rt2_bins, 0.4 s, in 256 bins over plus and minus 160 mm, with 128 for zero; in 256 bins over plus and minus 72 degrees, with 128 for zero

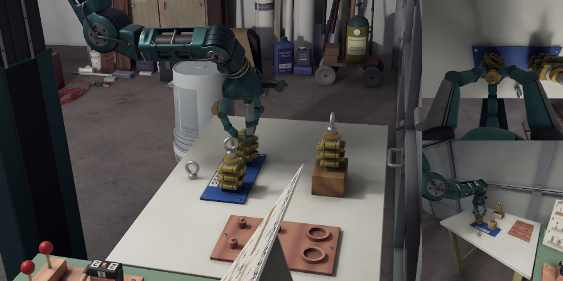R 493 144 90, 0 0 -100, -29 -96 0, 28, tips 0 -23 153, 19 11 153, -20 11 152. Base. Camera 1071 -977 647, -47 78 -42, 87 49 -5

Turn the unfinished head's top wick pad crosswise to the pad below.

0 129 130 129 128 128 124 159 128 117 127 137 134 127 119 134 128 128 128 128
